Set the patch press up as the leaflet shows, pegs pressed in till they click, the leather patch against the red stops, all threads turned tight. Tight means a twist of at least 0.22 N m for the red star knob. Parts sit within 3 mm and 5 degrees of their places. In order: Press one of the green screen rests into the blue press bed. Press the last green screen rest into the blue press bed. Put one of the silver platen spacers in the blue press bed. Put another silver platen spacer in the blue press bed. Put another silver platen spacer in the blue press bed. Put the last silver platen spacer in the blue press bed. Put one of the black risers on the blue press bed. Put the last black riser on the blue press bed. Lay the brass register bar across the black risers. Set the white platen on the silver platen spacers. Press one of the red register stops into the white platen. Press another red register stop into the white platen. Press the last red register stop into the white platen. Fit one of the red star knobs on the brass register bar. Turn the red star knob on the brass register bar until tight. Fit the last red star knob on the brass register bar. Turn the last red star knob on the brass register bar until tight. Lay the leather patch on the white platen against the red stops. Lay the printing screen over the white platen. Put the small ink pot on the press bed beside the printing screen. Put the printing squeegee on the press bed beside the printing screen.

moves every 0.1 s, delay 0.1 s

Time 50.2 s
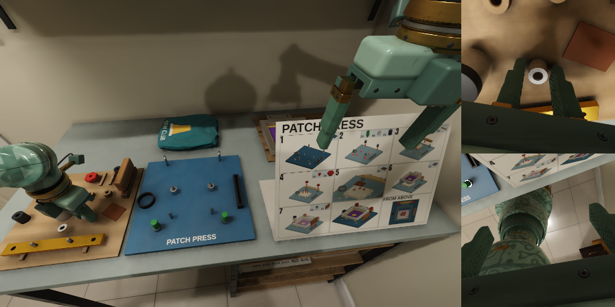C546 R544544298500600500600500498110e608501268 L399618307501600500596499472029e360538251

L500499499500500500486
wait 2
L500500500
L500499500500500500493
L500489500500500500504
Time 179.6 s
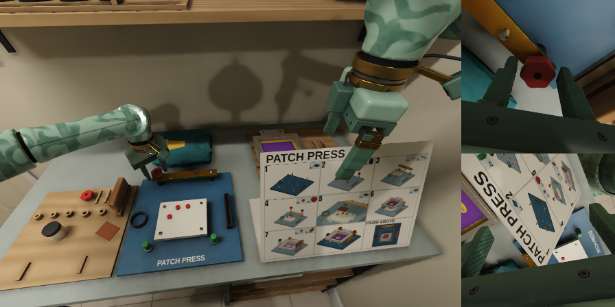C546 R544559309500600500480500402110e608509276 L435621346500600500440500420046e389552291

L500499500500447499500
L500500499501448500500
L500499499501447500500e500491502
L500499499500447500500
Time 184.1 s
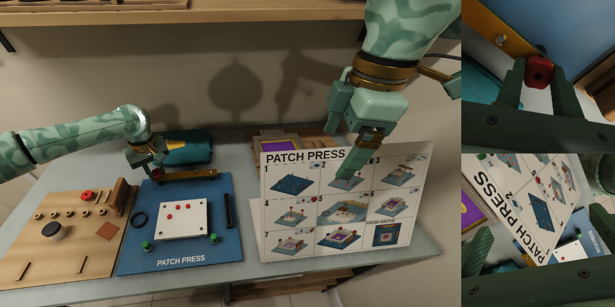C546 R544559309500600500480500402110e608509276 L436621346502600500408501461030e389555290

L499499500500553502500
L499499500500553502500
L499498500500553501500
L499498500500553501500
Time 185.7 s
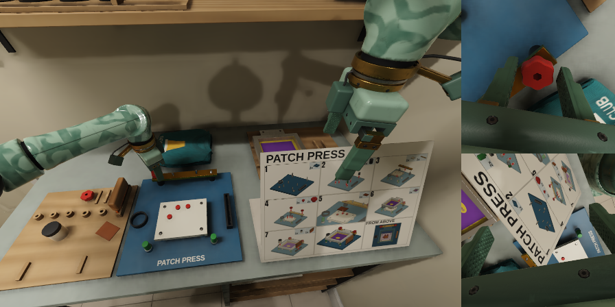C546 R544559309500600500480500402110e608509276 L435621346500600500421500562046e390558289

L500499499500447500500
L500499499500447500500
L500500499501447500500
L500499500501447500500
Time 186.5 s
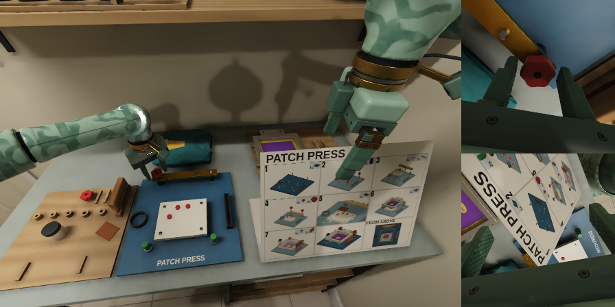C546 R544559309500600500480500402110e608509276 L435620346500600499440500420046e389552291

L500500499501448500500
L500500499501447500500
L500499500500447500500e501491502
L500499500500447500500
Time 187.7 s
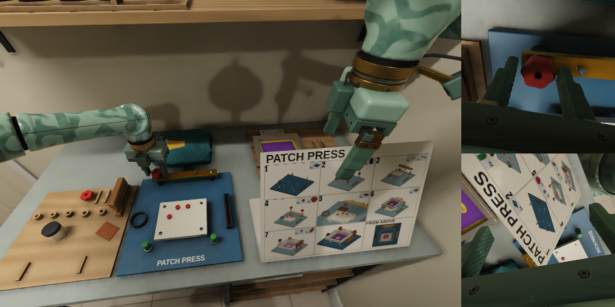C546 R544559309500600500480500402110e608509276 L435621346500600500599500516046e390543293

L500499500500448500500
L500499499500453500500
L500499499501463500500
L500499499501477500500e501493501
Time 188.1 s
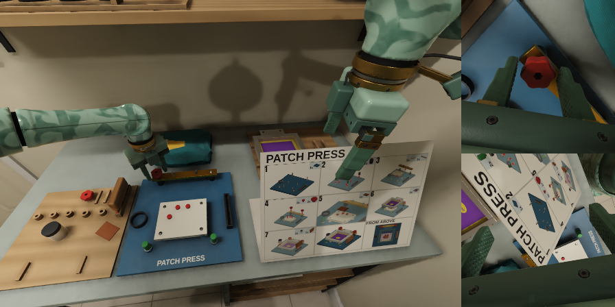C546 R544559309500600500480500402110e608509276 L435620346500600500566500575046e391541293

hold
hold
L500500500
hold
L500500500500500500477
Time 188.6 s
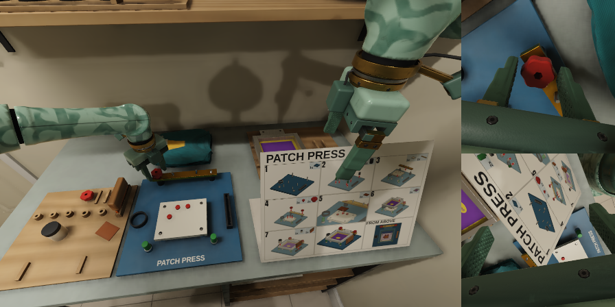C546 R544559309500600500480500402110e608509276 L435620346500600500560500580046e392539294

hold
hold
hold
L500499499500508500500
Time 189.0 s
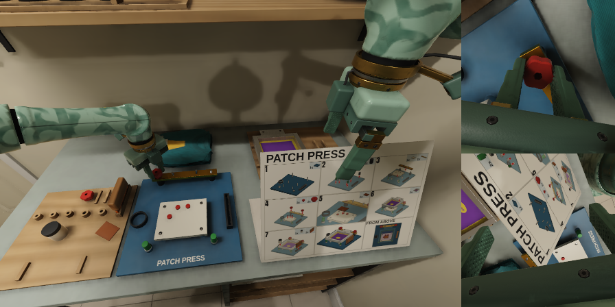C546 R544559309500600500480500402110e608509276 L435620346500600500560500580030e392539294

L500500499500523500490
L500499499499537500500
L500499499499546500500
L500499499499551500500
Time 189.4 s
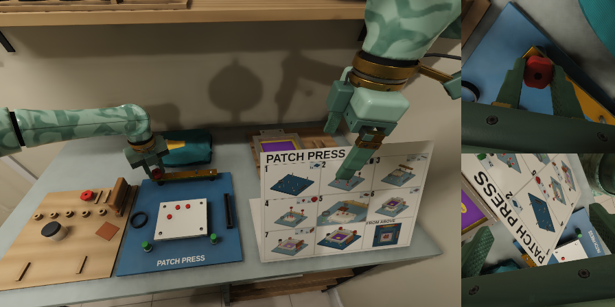C546 R544559309500600500480500402110e608509276 L435620346500600500591500542030e391542293

L500499499499553500500
L500499499499553500500
L500499499499553501500
L499499499499553501500
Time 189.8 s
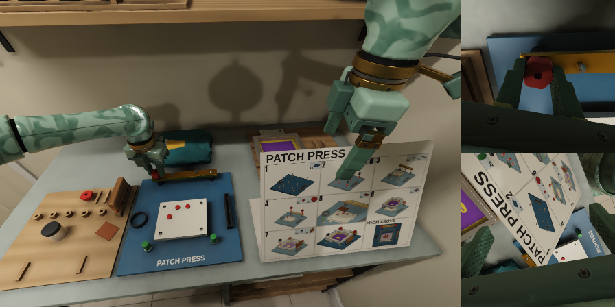C546 R544559309500600500480500402110e608509276 L436620346501600501594499465030e389546292

L499499499499553501500
L499499499499553501500e502503501
L499499499499552502500
L499499499499553502500
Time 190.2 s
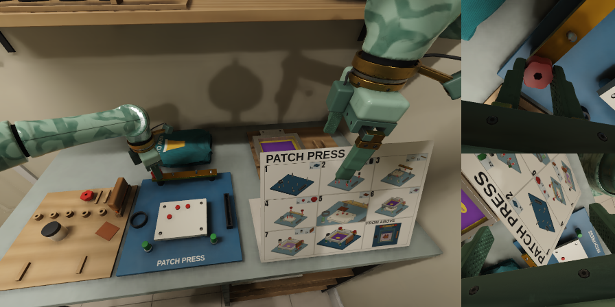C546 R544559309500600500480500402110e608509276 L436621346502600500541500409030e389549291

L499499499499553502500
L499499499499553502500
L499499500500553501500
L499499500500553501500
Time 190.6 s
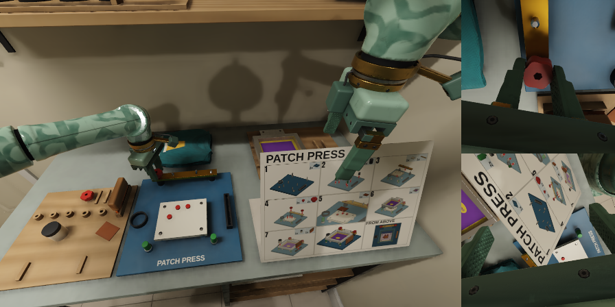C546 R544559309500600500480500402110e608509276 L436621346501600500463500407030e389552291

L499499500500552501500
L499499500500552501500
L499499500500553501500
L499499500500553501500
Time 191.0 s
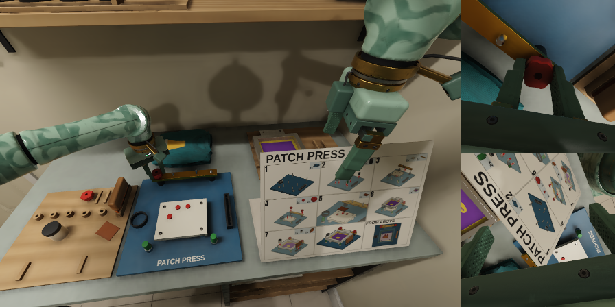C546 R544559309500600500480500402110e608509276 L436621345502600500408501460030e389555290

L499499500500553501500
L499499500500553501500e501502501
L499499500500553501500
L499499500500553501500
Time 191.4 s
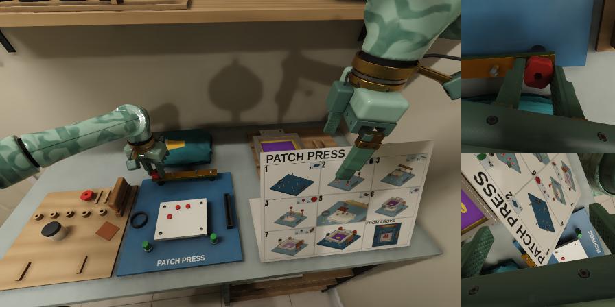C546 R544559309500600500480500402110e608509276 L435620345502600500408502538030e389557289

L499499500500553501500
L500499500500547501500
L500499500500536501500
L500499500500523501517
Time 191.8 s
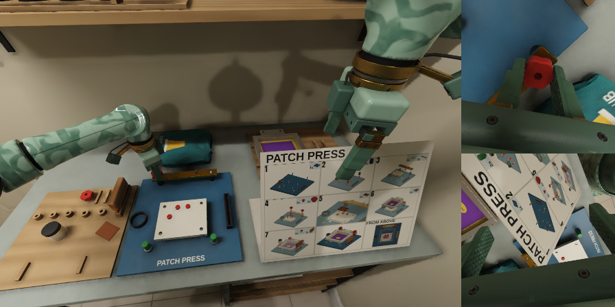C546 R544559309500600500480500402110e608509276 L435621345502600500452501588030e389559289

L500499500500511501500
hold
hold
L500499499500491501500
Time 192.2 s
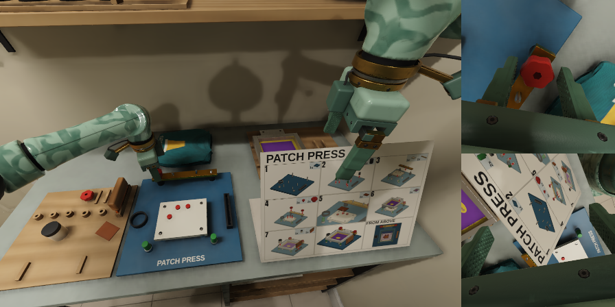C546 R544559309500600500480500402110e608509276 L435620346501600500461501592047e390560289

L500499499500476500500
L500499500501463500500
L500500500501454500500
L500500499501449500500
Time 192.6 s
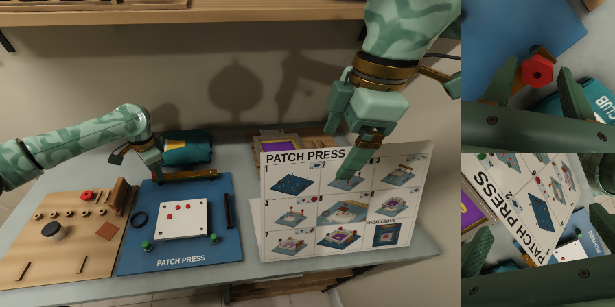C546 R544559309500600500480500402110e608509276 L435620346500600500421500562047e390558289

L500499499500447500500e499491502
L500499500500447500500
L500499500501447500500
L500500499501448500500
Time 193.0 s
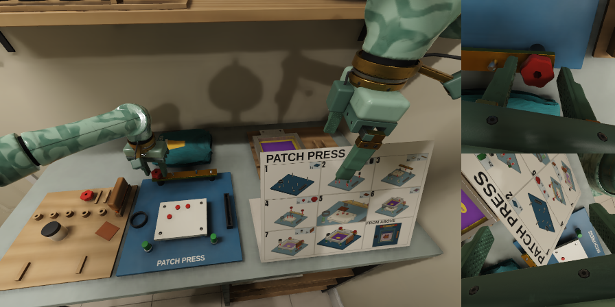C546 R544559309500600500480500402110e608509276 L435620346500600500401500487047e389555290

L500500499500447500500
L500499500500447500500
L500499500501447500500
L500500499501447500500e500491502
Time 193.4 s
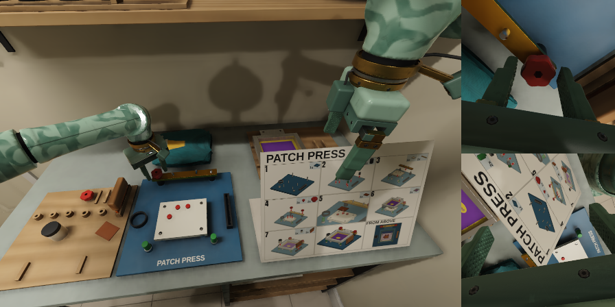C546 R544559309500600500480500402110e608509276 L435620346500600500440500420047e389553290

L500499499501447500500
L500499500500447500500
L500499500500448500500
L500499500501448500500
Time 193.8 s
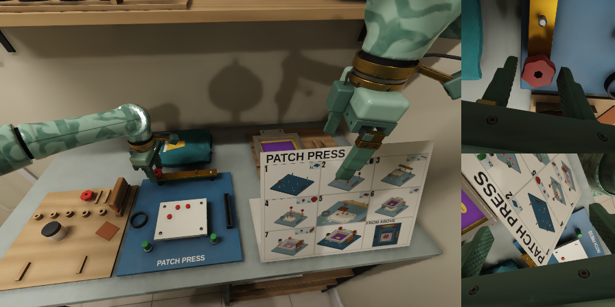C546 R544559309500600500480500402110e608509276 L435620346500600500514500401047e390550291

L500499499501447500500
L500500499500447499500e501491502
L501500499500447499500
L500499500501448500500
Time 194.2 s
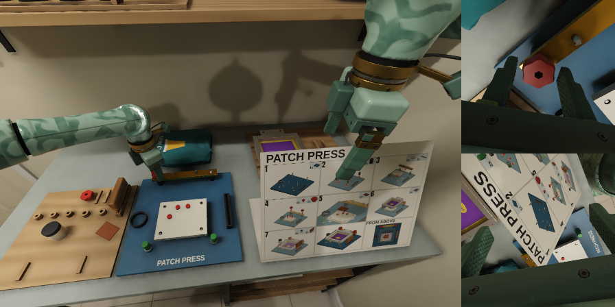C546 R544559309500600500480500402110e608509276 L435621346501600500581499441047e390546292

L500499500501448500500
L500499499500447500500
L500499499500447500500
L500500500500447500500
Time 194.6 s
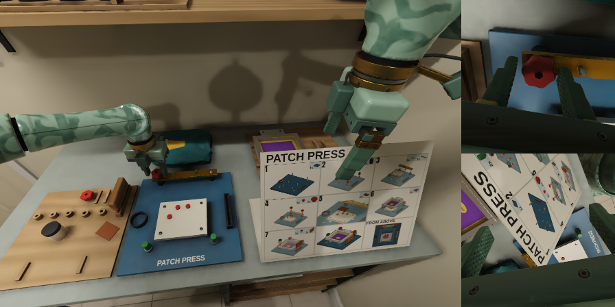C546 R544559309500600500480500402110e608509276 L435620346500600500599500516047e390543293

L500500500501447500500e503490503
L500499500501453500500
L500499499500464499500
L500499499500477499500
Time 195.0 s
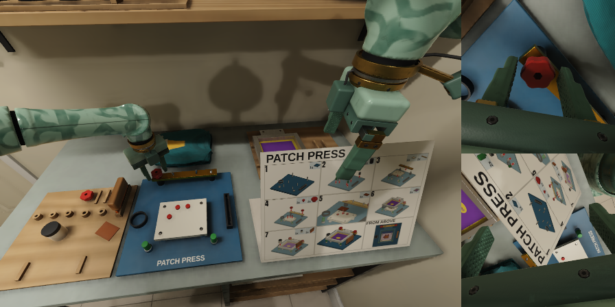C546 R544559309500600500480500402110e608509276 L435620346501600500566500575047e391540293

L500499499500490500500
hold
hold
hold
L500500500500501500476
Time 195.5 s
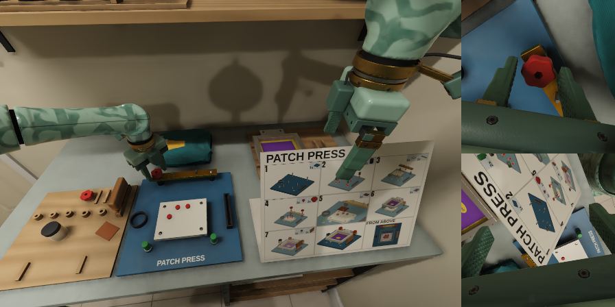C546 R544559309500600500480500402110e608509276 L435620345501600500559500581047e391540293

hold
hold
hold
L500499500500508500500
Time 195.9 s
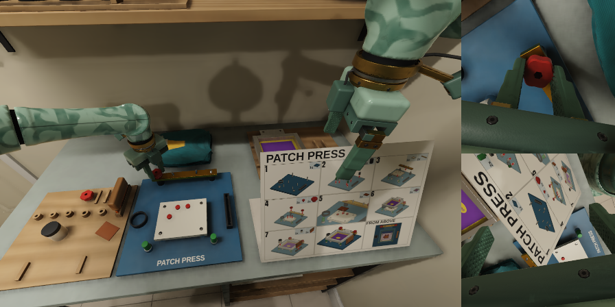C546 R544559309500600500480500402110e608509276 L435620346501600499560500580030e391540294

L500499500500521500490
L500499500500535500500
L500499500500544500500
L500499500500548500500
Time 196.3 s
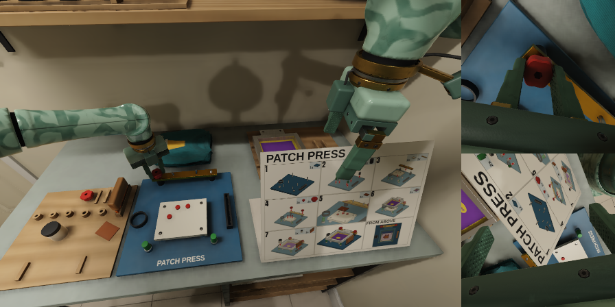C546 R544559309500600500480500402110e608509276 L436620346501600500590500544030e391542293

L500499500500550500500
L500499500500550500500
L500499500500550500500e500504500
L500499500499551500500
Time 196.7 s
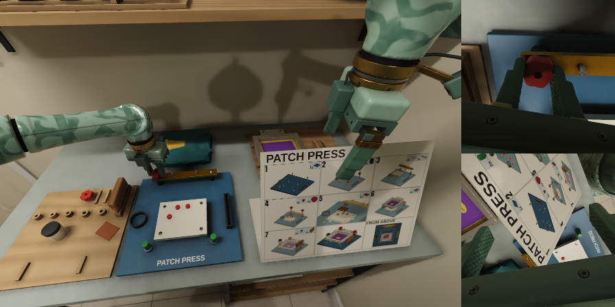C546 R544559309500600500480500402110e608509276 L436620346501600500596499472030e390545292

L499499500499551501500
L499499500499550501500
L499499500499550501500
L499499500499550500500
